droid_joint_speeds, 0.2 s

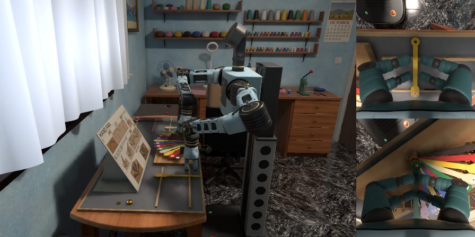R joints 87 22 -105 121 74 -71 42, 326 10 78, 7 12 -99, 50 86 14, 1, tips 19 -8 108, 19 9 108, -19 9 109, -19 -9 109. L joints 87 94 -116 137 68 -71 -44, 293 327 44, 0 0 -100, 0 100 0, 13, tips 19 14 109, 19 -15 109, -19 -15 109, -19 15 109. Torso joints 685. Base. Camera 320 1376 662, 3 -95 -32, -100 -3 1

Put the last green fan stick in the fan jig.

[-0.02, -0.01, -0.02, -0.02, -0.03, 0.02, 0.00, 1.00, 0.000, 0.000, 0.000, 0.000, 0.000, 0.000, 0.000, 0.000, 0.000, 0.000, 0.000, 0.000, 0.00, 0.00, 0.00, 0.00, 0.00, 0.00, 0.00, 0.88, 0.000, 0.000, 0.000, 0.000, 0.000, 0.000, 0.000, 0.000, 0.000, 0.000, 0.000, 0.000, 0.000, 0.000, 0.000, 0.00]
